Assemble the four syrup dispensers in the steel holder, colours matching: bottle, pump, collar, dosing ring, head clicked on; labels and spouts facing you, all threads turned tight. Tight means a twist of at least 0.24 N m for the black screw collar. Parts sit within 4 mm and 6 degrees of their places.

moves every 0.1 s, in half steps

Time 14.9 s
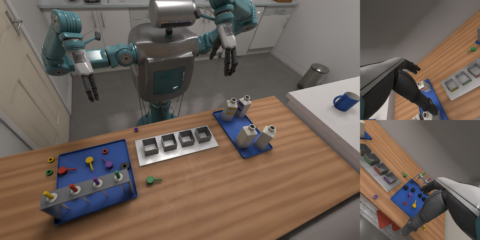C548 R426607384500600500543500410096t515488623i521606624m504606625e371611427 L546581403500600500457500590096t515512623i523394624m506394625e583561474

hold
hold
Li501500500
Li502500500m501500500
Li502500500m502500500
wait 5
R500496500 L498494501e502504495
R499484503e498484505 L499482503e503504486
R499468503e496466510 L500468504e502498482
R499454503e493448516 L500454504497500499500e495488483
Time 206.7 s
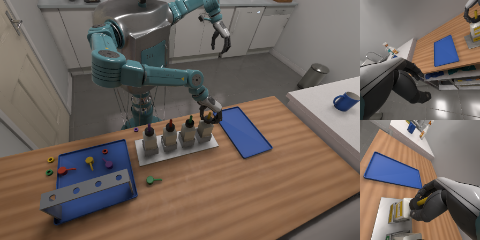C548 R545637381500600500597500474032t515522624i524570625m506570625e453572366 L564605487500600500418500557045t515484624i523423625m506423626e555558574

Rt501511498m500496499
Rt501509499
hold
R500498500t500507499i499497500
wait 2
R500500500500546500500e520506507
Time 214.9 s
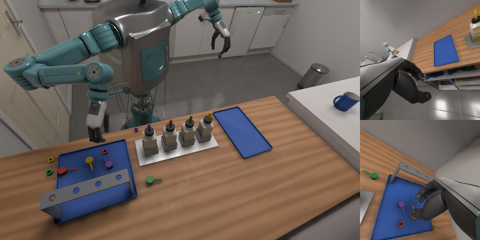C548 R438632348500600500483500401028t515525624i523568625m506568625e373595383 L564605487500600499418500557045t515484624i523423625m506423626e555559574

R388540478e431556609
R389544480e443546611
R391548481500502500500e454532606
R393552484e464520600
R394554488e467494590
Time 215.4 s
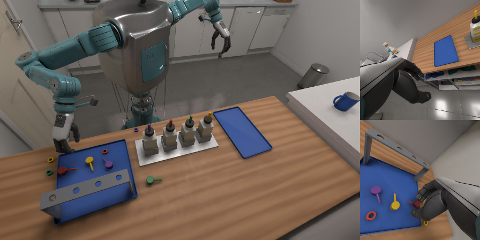C548 R409645343500600500482500402028t515525624i523568625m506568625e359606412 L564605487500600499418500557045t515484624i523423625m506423626e555558574

R395558490e467454573
R398560493e470426555
R401566500e479418534
R411564503498502501500e487422516
R437548503e494444502
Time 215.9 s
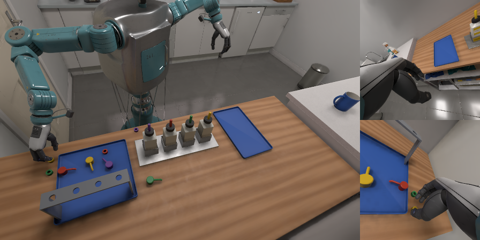C548 R383661342499600500481500402028t515525624i523568625m506568625e352589425 L564605487500600500418500557045t515484624i523423625m506423626e555559574

R463530504e499464496
R478520504e500480496
R486514503e500488496
hold
R498502501
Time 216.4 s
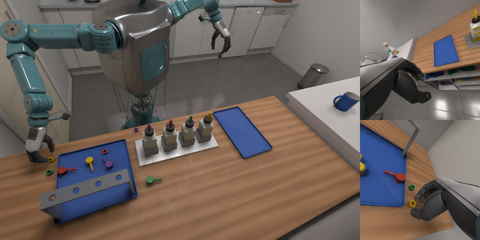C548 R378666343500600500481500402028t515525624i523568625m506568625e352583424 L564605487500600500418500557045t515484624i523423625m506423626e555558574

hold
hold
R502504495500498500500
R503510490500496500500e503492481
R504514490e504490477
R503514492e505496479
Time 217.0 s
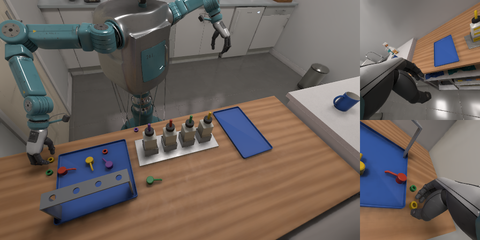C548 R379668341500600500483500401028t515525624i523568625m506568625e352582421 L564605487500600500418500557045t515484624i523423625m506423626e555558574

R502516495
R501518497t500504500i500499500m500497500
R500514500t500506500i500496500m500495500
R500508500m500495500
R500504500t500505500i500496500m500495500
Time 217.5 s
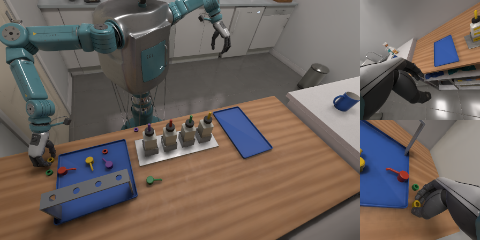C548 R379671341500600500483500401019t515530625i523565625m506564626e353584419 L564605487500600500418500557045t515484624i523423625m506423626e555558574

Rt501500500i500496501m500499500
hold
Rt500499500i500495500
Rt500505499i500499499m500497499
Rt500510498i500498499m500495499
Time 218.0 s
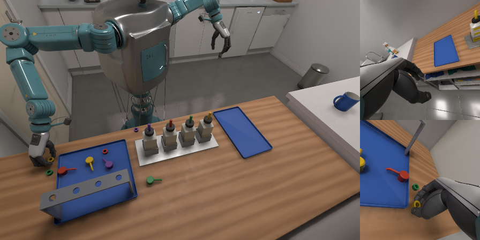C548 R379671341500600500483500401017t515530625i524562626m507562625e353584419 L564605487500600500418500557045t515484624i523423625m506423626e555558574

R500498500t501514496i499497498m500494498
R504488499t501510497m500495498
R513472495t501507498i499497499m500496498
R538444492
R561422491
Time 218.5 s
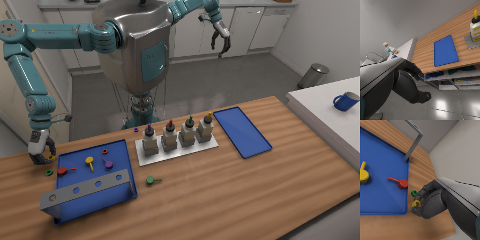C548 R384662340500600500483500401015t515532624i523562625m507562625e353581418 L564605487500600500418500557045t515484624i523423625m506423626e555558574

R579416494
R591422501t501508498i500496499m499495498
R595430507t501509498
R599436510t501510498i499495499m499494498e515502455
R602442513t501510497e519510445
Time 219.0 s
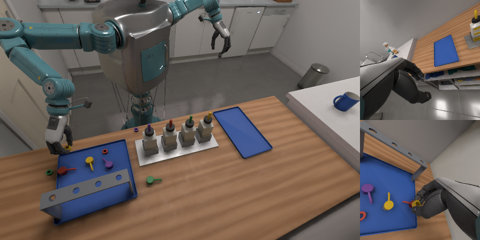C548 R409643341499600500483499401015t515532624i524562625m506562625e356576410 L564605487500600500418500557045t515484624i523423625m506423626e555558574

R605446516
R607452520
R608456522
R608458524
R609462526
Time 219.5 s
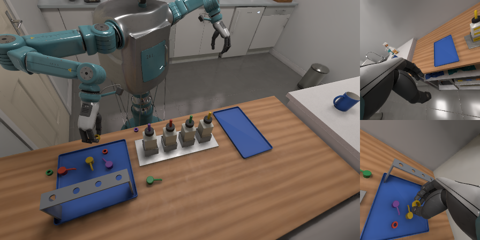C548 R438630347500600500483499401015t515532624i523562626m506562625e368579388 L564605487500600500418500557045t515484624i523423625m506423626e555558574

R610464528
R611466529
R611468529
R611472531
R611476531502500499500e628496449
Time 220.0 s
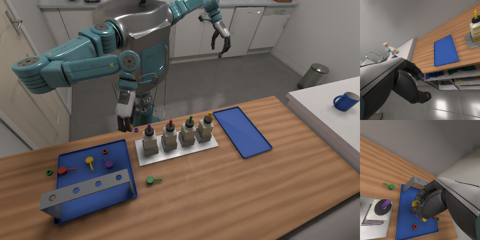C548 R468622355500600500483500401015t515532624i523562626m506562625e398583366 L564605487500600500418500557045t515484624i523423625m506423626e555558574

R609478532e626472465
R609476532t500510497e620456478
R611478536e624452492
R614482537499498498500e618444505
R612486538e615434519 Le500500500
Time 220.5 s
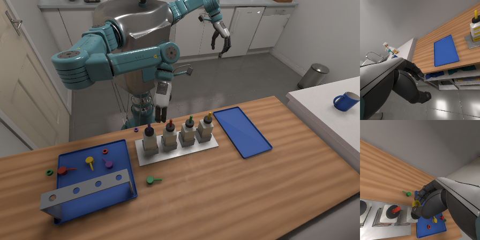C548 R498616364500600500483500401015t515532624i523562626m506562625e431572361 L564605487500600500418500557045t515484624i523423625m506423626e555558574

R612488539e613426535
R612490539500500500500e610424549
R612492539e608436561
R611496542e604466562
R610502545e602496561
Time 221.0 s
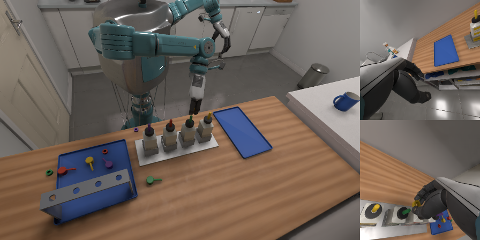C548 R528614374499600500483500401015t515532624i523562626m506562625e461556375 L564605487500600500418500557045t515484624i523423625m506423626e555559574

R606508544e593510562
R580512535e572516551
R550512523
R529508512
R518508508t500508498m500495498
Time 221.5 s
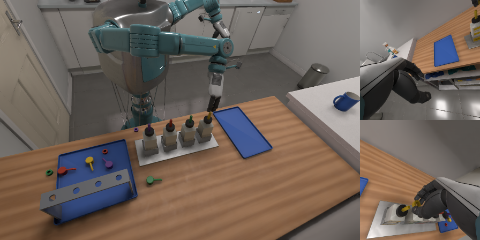C548 R543617381499600500483500401015t515532624i523562626m506562625e478559386 L564605487500600500418500557045t515484624i523423625m506423626e555559574

R511506506t500506498i500496498m501496498
R503502503499500498500
Ri500497499
hold
R500502500
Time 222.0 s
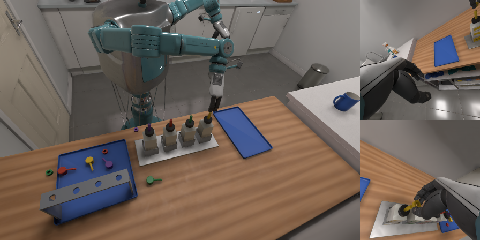C548 R545617382500600500483500401015t514531624i524561625m507562625e479559387 L564605487500600500418500557045t515484624i523423625m506423626e555559574

R499516498
R500532496
R500532496501500502500
R500526500
R501538502
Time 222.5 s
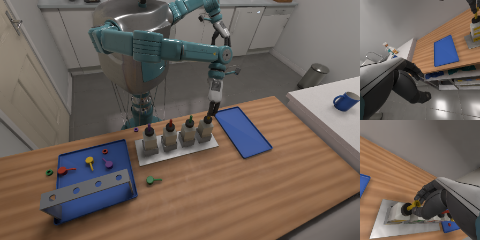C548 R545624381500600500483500401015t514531624i524561625m507562625e480563386 L564605487500600500418500557045t515484624i523423625m506423626e555559574

R500554500
R499546498
R500526500
R500510500
Rt502507498
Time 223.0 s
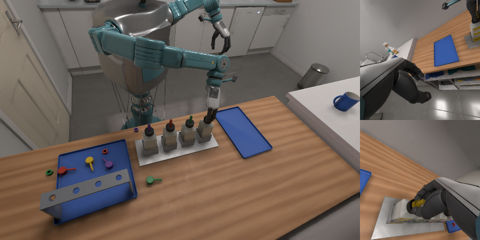C548 R545633381500600500483500401015t514531624i524561625m507562625e481568386 L564605487500600500418500557045t515484624i523423625m506423626e555559574

hold
R500500500
Rt501506499i499498499m499497499
Rt500502500i500499500m500499500
R500498500t500499500i500501500m500501500
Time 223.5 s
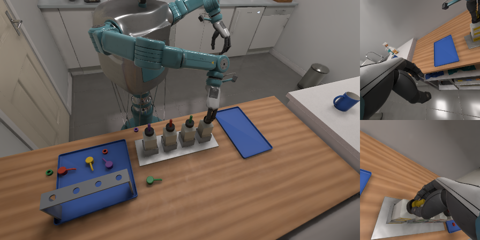C548 R545632381500600500483500401017t515530624i524562625m507562625e481568386 L564605487500600500418500557045t515484624i523423625m506423626e555559574

Rt500499500i500501500
R500496500t500501500i500499500m500499500
R500484500t500500499i500500499m501500500
R495468498t500497500i500503500m500503500e494476500
R463454487t500495500i500505500m500505500
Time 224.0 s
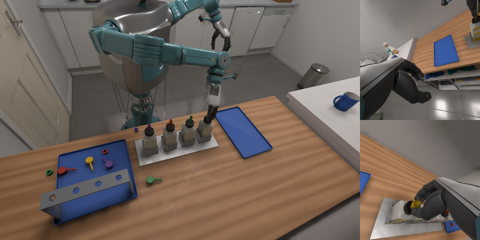C548 R544628381500600500483500401021t515528624i524564625m507564625e480565386 L564605487500600500418500557045t515484624i523423625m506423626e555558574

R421448475t500496500
R395452464t500499500i500503500m500503500
R387462459
R384474458e389478447
R382482456m499500500e383488454
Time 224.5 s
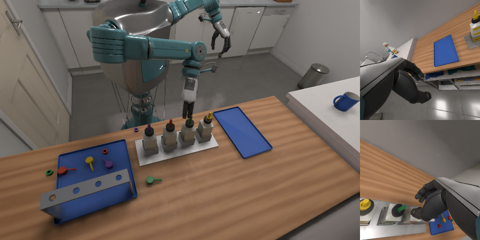C548 R515617371500600500483500401027t515526624i524568625m507568625e456557371 L564606487500600500418500557045t515484624i523423625m506423626e555559574

R379492455e379502460
R380502453e377516467
R381510455t500499500e375526476
R383516454
R385524453
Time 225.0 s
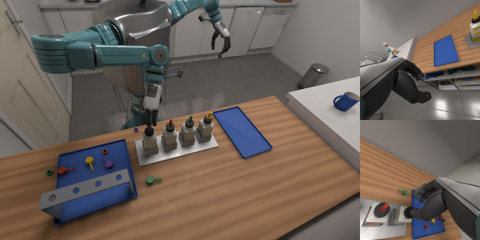C548 R484619359500600500484500401028t515525624i524568625m506568625e421562363 L564605487500600499418500557045t515484624i523423625m506423626e555559574

R385530455
R385536455
R388538456
R389544458
R389548458
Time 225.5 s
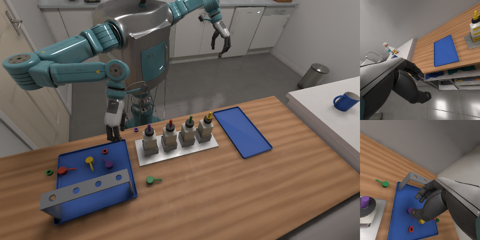C548 R453629347500600500484500401028t515525624i524568625m506568625e387584371 L564605487500600499418500557045t515484624i523423625m506423626e555559574

R389550460
R389552460
R392554461
R393558463
R394560465e452532586
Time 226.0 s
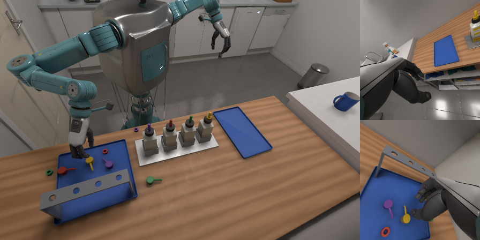C548 R424644337500600501483500401028t515525624i524568625m506568625e366601395 L564605487500600499418500557045t515484624i523423625m506423626e555559574

R394560465e463528579
R395560468e472520569
R394562471
R391562474
R394558477
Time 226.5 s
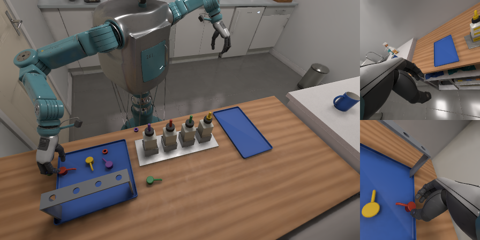C548 R395660329500600501483501401028t515525624i524568625m506568625e358605412 L564605487500600500418500557045t515484624i523423625m506423626e555559574

R421544484
R451526491e491482510
R471514497e493478503
R480510499
R489506500
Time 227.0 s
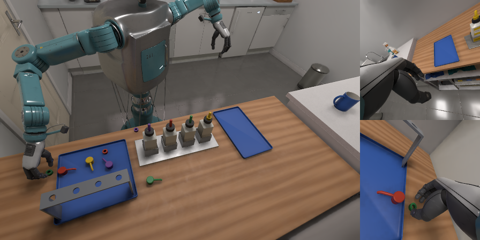C548 R384666327500600500483500401028t515525624i524568625m506568625e356602415 L564605487500600500418500557045t515484624i523423625m506423626e555558574

hold
hold
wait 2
R502510499499500498500
R502518499
R502520499
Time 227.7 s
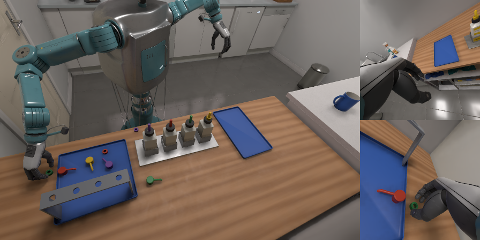C548 R384668327500600500483500401028t515525624i524568625m506568625e356603415 L564605487500600500418500557045t515484624i523423625m506423626e555558574

R500516500500502500500t500502500i500498500m500497500
R500512500t500504500i500496500m500495500
R500508500t500504500m500495500
Rt500504500i500496500m500495500
Rt500504500i500496500m500495500
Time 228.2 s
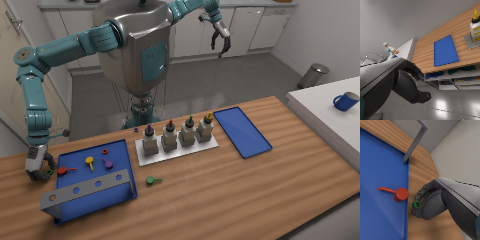C548 R384671327500600500482500402019t515529624i524564625m506563625e357604415 L564605487500600500418500557045t515484624i523423625m506423626e555558574

Rt500501500i500496500m500495500
Rt500498500i500496500m500500499
Ri500496500m500501499
Ri500495500
R500498500t501505499i499500500m500497500
